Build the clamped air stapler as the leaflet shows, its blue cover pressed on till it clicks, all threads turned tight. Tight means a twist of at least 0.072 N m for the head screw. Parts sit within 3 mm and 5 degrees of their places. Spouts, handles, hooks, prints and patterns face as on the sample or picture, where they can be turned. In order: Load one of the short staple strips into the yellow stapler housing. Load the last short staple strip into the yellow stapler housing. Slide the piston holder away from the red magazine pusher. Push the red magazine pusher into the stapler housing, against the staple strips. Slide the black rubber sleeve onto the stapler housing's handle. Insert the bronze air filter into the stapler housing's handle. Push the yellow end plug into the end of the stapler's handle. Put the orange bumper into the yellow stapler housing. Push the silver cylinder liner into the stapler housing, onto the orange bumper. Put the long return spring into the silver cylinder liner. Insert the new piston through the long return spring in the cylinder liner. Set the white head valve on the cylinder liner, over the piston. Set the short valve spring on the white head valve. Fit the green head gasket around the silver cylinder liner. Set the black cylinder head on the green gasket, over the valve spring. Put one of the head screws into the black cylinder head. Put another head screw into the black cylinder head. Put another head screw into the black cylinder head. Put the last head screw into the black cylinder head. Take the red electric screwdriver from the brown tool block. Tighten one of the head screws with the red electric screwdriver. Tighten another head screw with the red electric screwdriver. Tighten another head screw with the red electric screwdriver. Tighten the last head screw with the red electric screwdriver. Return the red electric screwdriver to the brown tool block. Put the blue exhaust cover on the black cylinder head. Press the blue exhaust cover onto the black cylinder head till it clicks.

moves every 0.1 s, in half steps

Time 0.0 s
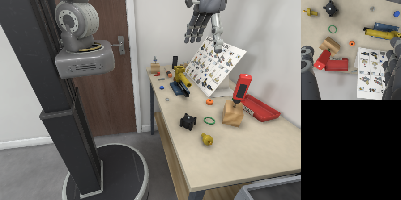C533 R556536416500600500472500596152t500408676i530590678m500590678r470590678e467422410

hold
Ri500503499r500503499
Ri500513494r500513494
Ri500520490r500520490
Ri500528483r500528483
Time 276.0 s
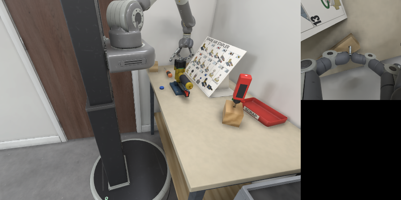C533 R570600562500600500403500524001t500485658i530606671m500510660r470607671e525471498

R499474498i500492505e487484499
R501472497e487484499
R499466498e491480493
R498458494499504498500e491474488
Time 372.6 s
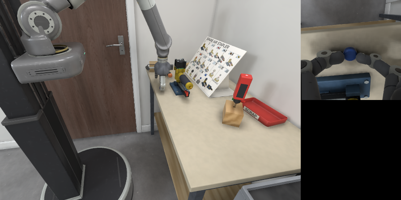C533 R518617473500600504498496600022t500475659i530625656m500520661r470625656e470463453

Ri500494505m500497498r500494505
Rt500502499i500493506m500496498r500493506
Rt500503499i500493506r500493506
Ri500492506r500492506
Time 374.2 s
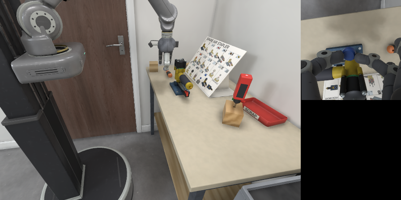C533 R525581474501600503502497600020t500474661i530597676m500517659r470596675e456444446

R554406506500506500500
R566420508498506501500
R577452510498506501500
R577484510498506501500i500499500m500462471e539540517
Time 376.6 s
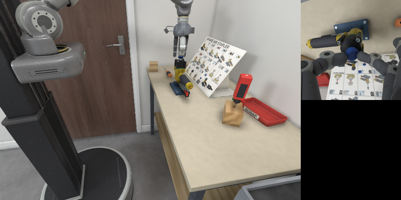C533 R545567477500599483509517598018t500481654i530595676m500523667r470595676e462457457

Rt500522486m500454458
Rt500518495m500468474
Rt500518494m500469475
Rt500496507i500530481m500501504r500530481
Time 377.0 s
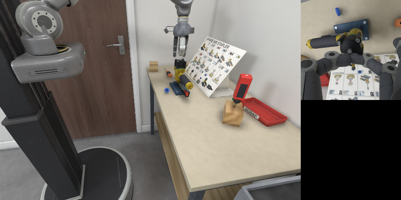C533 R545567477500599483509516598000t500490653i530596676m500506658r470596676e462457457

R500500500t500500505
Rt500500505
hold
Rt500500501i500501499m500493496r500501499
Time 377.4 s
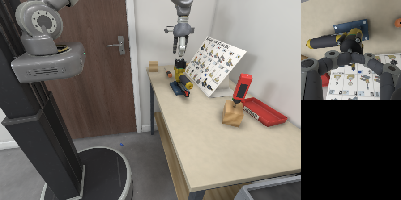C533 R545568477500599484509516598000t500490657i530623658m500509662r470624657e462457457

Ri500497502m500494497r500496503
Ri500496504r500495504
Ri500496503r500493505
Rr500492506
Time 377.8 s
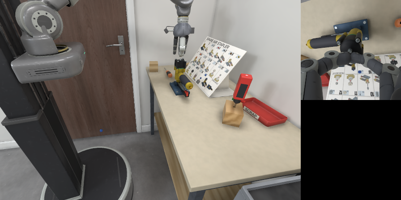C533 R545568477500599483509516598000t500489657i530617663m500508661r470618662e462457457

Ri500499501m500496497r500493505
Rt500499500i500496503r500494504
hold
Ri500499501m500497497
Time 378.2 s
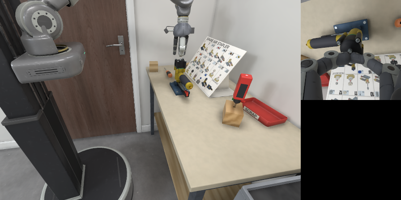C533 R545568477500599483509516598000t500488657i530614666m500508661r470611667e462457457

Ri500499501r500499501
Ri500499500
Ri500501499
Ri500502499
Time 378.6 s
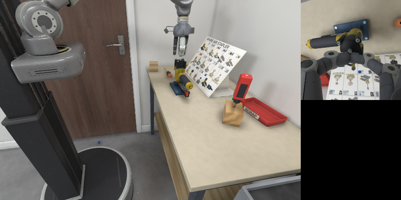C533 R545568477500599483509516598000t500488657i530615665m500508661r470611668e462457457

Ri500498501
Ri500499501
Ri500501499
hold
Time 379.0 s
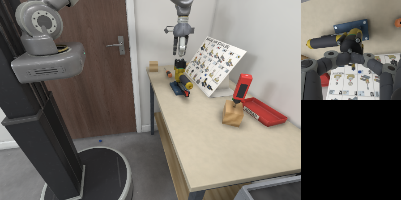C533 R545568477500599483509516598000t500488657i530613667m500508661r470610668e462457457

hold
Ri500504497
hold
R500498500i500505496
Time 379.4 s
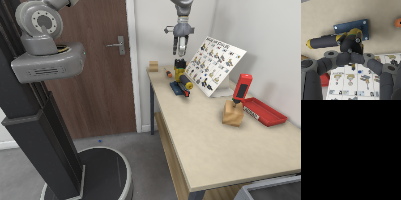C533 R545568477500599483509516598000t500488657i530615665m500508661r470610668e462457457

R500484500t500496501i500504497m500502499r500503498
R499468498t500487503i500505496m500513500r500509493
R494464496502508499500t500482503i500509492m500520500r500513490
R488468492504518499500t500484502i500505496m500519500r500511491
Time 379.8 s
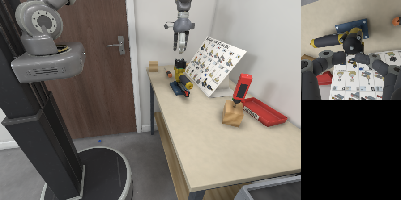C533 R544561477500599485514515598023t500476659i530620661m500521661r470620660e460454455

R482476488507526495500t500490500i500505496
R477480485509530494500t500496499i500504496m500504499
R471482481509534494500m500501500
R468484480509534494500i500503497
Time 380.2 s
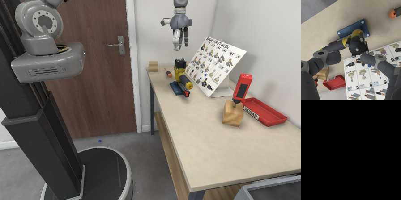C533 R540557474501599490534509594036t500469658i530622660m500529660r470624657e454446452

R463486478509534496500i500503497
R460488475508536499500e462466485
R457490474508536499500
R455492475508534499500
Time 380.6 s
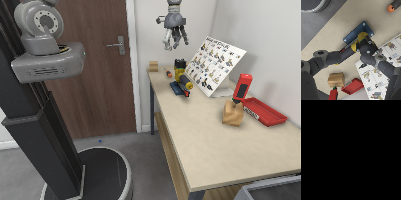C533 R530555468502600497561501579037t500469658i530621661m500529660r470624657e446438448

R452492472508534499500i500503497
R451492470510534498500
R450494471511534500500
R449494469509534501500i500503497
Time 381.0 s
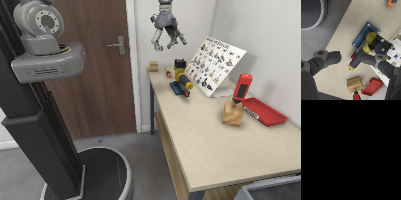C533 R520553463503600504577495563037t500469658i530620661m500529660r470624657e438431441

R449496469509534501500
R447496469510536503500i500503497
R444496468510536503500i500503497
R444496468508534503500i500506494
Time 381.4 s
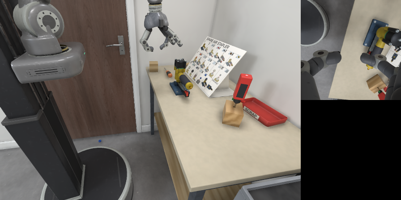C533 R507552455505599511593492536037t500469658i530617663m500529660r470624657e429424432

R444498466509534505500
R444498466510534504500
R444498466510534504500
R443498465510534504500
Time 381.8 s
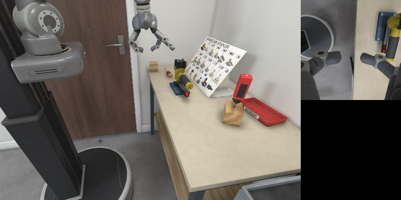C533 R496552449505598517599493513037t500469658i530619662m500529660r470624657e420419420

R442498467509532507500
R444500466509532507500
R449500469509530507500
R455498473509526505500
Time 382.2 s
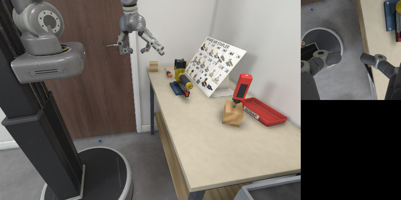C533 R483552441506597524599497485037t500469658i530619662m500529660r470624657e411417405

R466498479506520504500
R478500487503512503500
R490500496501506504500
R497500499499502503500
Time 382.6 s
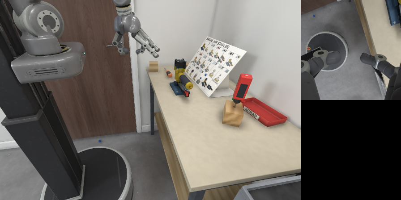C533 R478552439507596526597500477037t500469658i530619662m500529660r470624657e407417397

R500500500
hold
hold
Rt500494506m500506506
Rt500477517m500524516
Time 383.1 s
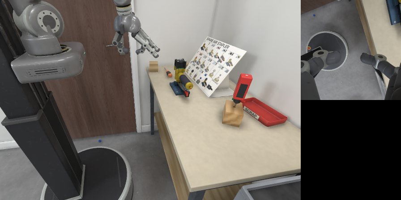C533 R478552439506597525597500476037t500469658i530619662m500529660r470624657e407417397

Rt500454520m500545519
Rt500450512m500550511
Rt500461502m500533503
Rt500477497m500519498
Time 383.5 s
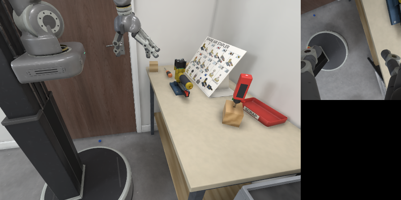C533 R478552439506597525597500477142t500418679i530619662m500583680r470624657e407417397

hold
hold
R494510511500506504500t500502500m500497500
R484522524499512509500t500512500m500488500
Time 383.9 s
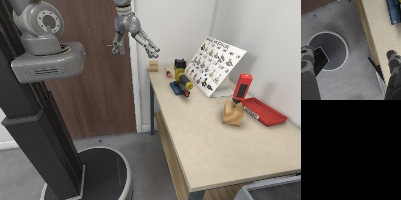C533 R478552439505597525597501475152t500408676i530619662m500590678r470624657e408416399

R475536540497518514500
R466544550496522517500t500510499m500490499
R458552558497526519500t500508499m500490499
R453558562495530519500t500507499m500489499e533514593
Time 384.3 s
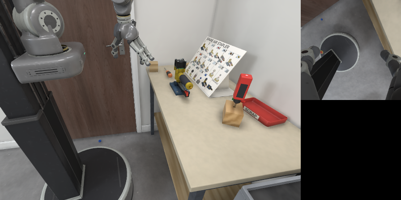C533 R470562450497598522590512459130t500422676i530619662m500575678r470624657e415417413

R448562564495530519500t500506500m500488500
R445562563497530519500t500507499m500487500
R442562560496532517500t500507500m500487501
R439562559495532515500t500508499m500488500
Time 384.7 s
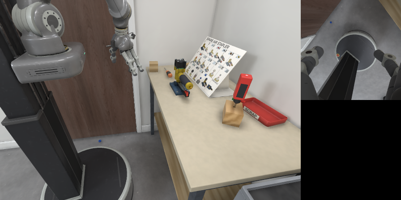C533 R458576463488597519576521438107t500430676i530619662m500559678r470624657e420423434

R435562558495532515500t500508500m500488500
R434562556497532514500t500509500m500488500
R435562554496532512500t500509500m500488500
R435562554496530512500t500510500m500488500
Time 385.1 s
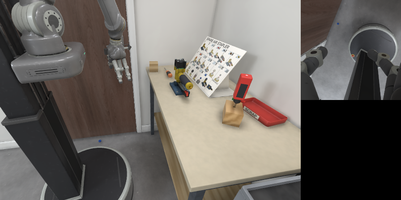C533 R446588474483597518558525423087t500437676i530619662m500547678r470624657e423431451

R432562557496530512500t500510500m500488500e495548575
R433562555494532513500t500510500m500495500
R433562555494532511500t500511500m500495500
R433562555496530510500t500512500m500496500
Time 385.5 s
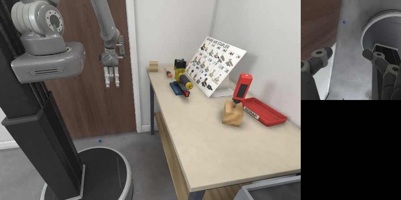C533 R431603486478596517536524410064t500448676i530619662m500536678r470624657e421443468

R433562555496530510500t500512500
R433562553494530511500t500512500
R431562553492530512500t500504499m500493498r500500501
R431560553494530511500t500517496i500503497m500473491r500497503
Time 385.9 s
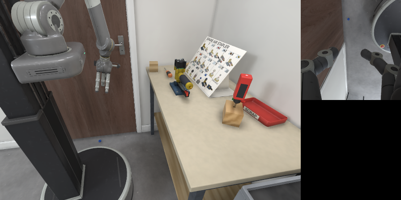C533 R414619499473595517509520402046t500462676i530619662m500531678r470625657e416456481

R433562555494530511500t500502500i500506495m500498500r500500501
R433562553492530512500t500517496i500504497m500483494r500496503
R433562553492530512500t500498501i500508493m500515504r500501499
R433562553492530512500t500497501i500503497r500502498
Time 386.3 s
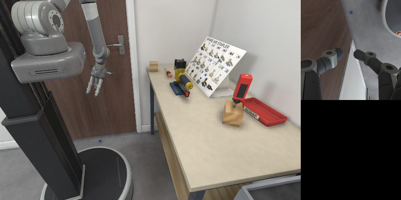C533 R398633511469593517484513402020t500473674i530623659m500516674r470620662e412470490

R433562553492530512500i500502498r500505496e476566531
R433560553491530510500r500505496
R433562553491528510500
R435560552492528512500
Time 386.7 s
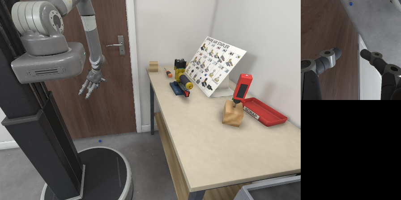C533 R383647522465592518462503408041t500467675i530625657m500531678r470624658e408485497

R441556545491526510500
R449548540490522508500
R462534530494516507500
R476522520498512505500
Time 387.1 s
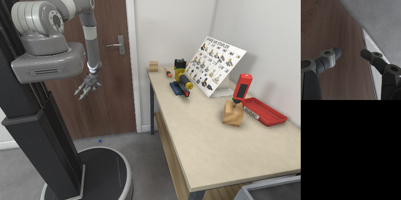C533 R372658531462591517447494415041t500467675i530625657m500531678r470623658e409498500

R488510509
R497502503
hold
hold
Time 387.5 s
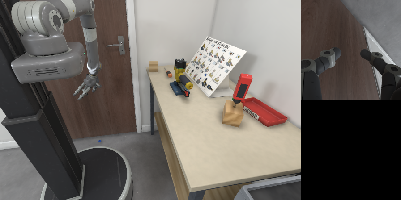C533 R370659532461590518445493417041t500467675i530625657m500531678r470623658e409500500

hold
R500504500
R500512500e498512501
R499522498e500522500
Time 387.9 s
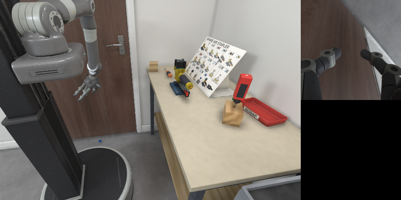C533 R370661532461590518445493417041t500467675i530625657m500531678r470623658e408502500

R499530498e500530500
R500538500e498538501
R500544500e498546501
R500544500e500544500
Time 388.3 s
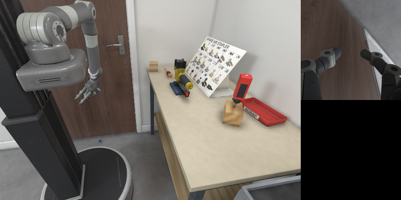C533 R370669532461590518445493417041t500467675i530625657m500531678r470623658e408510500

R500544500e500544500
R500540500e500542500
R500540500e500540500
R500540500e498540501
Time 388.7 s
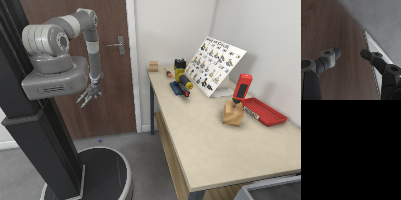C533 R370680532461590518445493417041t500467675i530625657m500531678r470623658e408520500

R500534500e500536500
R500536500e500536500
R500534500e500534500
R500534500e500534500
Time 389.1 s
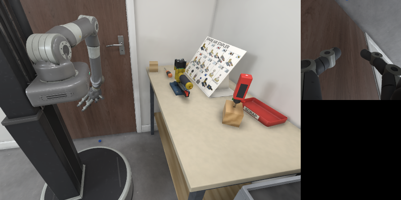C533 R370687532461590518445493417041t500467675i530625657m500531678r470623658e408528500

R500534500e500534500
R499534498e497532499
R500536500e497536499
R500542500e500542500
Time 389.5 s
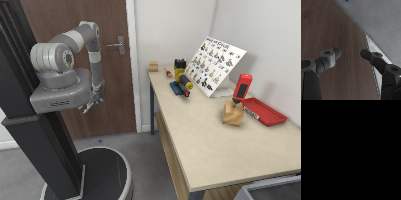C533 R370696532461590518445493417041t500467675i530625657m500531678r470623658e408536500

R502540499e502540499
R502540499e500540500
R500536500e500538500
R498538501e500538500
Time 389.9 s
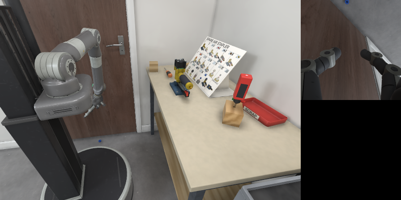C533 R370703532461590518445493417041t500467675i530625657m500531678r470623658e408545500

R500538500e500538500
R499538498e500538500
R500536500e500536500
R500534500e500534500
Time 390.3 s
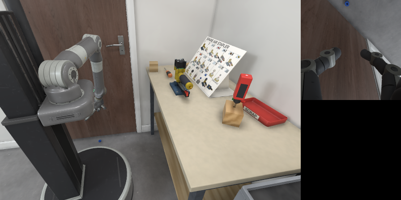C533 R370713532461590518445493417041t500467675i530625657m500531678r470623658e408553500

R500534500e500534500
R500532500e500534500
R500534500e500534500
R500532500e500532500
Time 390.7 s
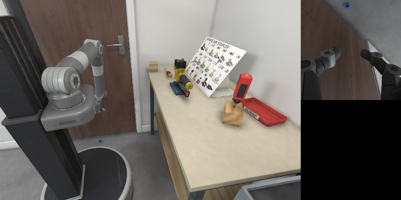C533 R370720532461590518445493417041t500467675i530625657m500531678r470623658e408561500

R500528500e499528498
R500518500e499520498
R499508498
R500502500
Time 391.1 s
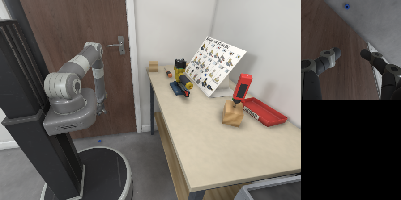C533 R370723532461590518445493417041t500467675i530625657m500531678r470623658e408565500

hold
hold
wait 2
R500502500
R500510500e500510500
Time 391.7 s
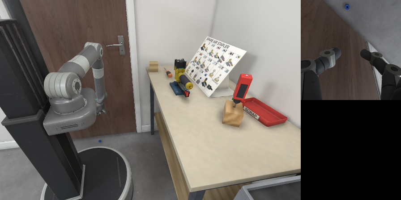C533 R370724532461590518445493417041t500467675i530625657m500531678r470623658e408565500

R500520500e500520500
R499528498e500528500
R500534500e500534500
R502542499e500542500
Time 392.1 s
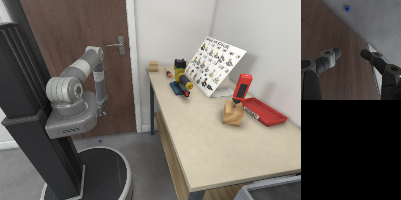C533 R370731532461590518445493417041t500467675i530625657m500531678r470623658e408571500

R500550500e500550500
R500550500e500550500
R500546500e500546500
R500542500e500542500
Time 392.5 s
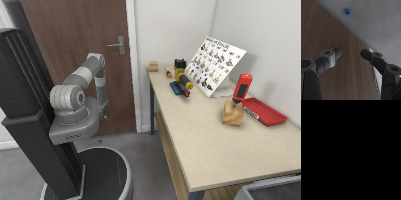C533 R370742532461590518445493417041t500467675i530625657m500531678r470623658e408582500

R500540500e498540501
R500534500e500534500
R500534500e500534500
R500536500e500536500
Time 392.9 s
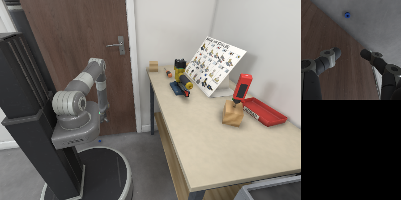C533 R370750532461590518445493417041t500467675i530625657m500531678r470623658e408590500

R500536500e500536500
R500532500e497532499
R500536500e497536499
R500546500e500546500
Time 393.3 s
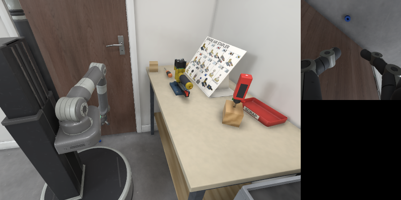C533 R370758532461590518445493417041t500467675i530625657m500531678r470623658e408598500

R500548500e500546500
R500544500e500544500
R500542500e500542500
R500538500e502538499
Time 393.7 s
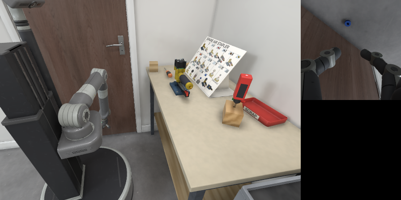C533 R370768532461590518445493417041t500467675i530625657m500531678r470623658e408608500

R500540500e500540500
R500538500e500538500
R500538500e500538500
R500540500e500540500
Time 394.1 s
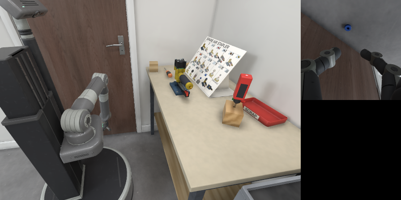C533 R370776532461590518445493417041t500467675i530625657m500531678r470623658e408617500

R500540500e500540500
R500536500e500538500
R500536500e500538500
R500536500e500536500
